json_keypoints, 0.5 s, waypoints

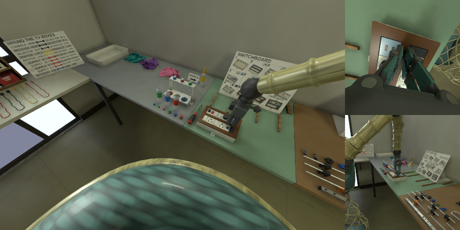R 592 -176 71, -1 -2 -100, -97 24 0, 10. Base. Camera 123 23 603, 60 20 -77, 31 -95 0
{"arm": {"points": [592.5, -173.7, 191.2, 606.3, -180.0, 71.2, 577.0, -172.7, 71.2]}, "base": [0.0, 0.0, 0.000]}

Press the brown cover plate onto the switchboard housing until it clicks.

{"arm": {"points": [595.3, -162.7, 191.8, 604.9, -167.6, 71.8, 585.1, -162.6, 71.8]}, "base": [0.0, 0.1, 0.000]}
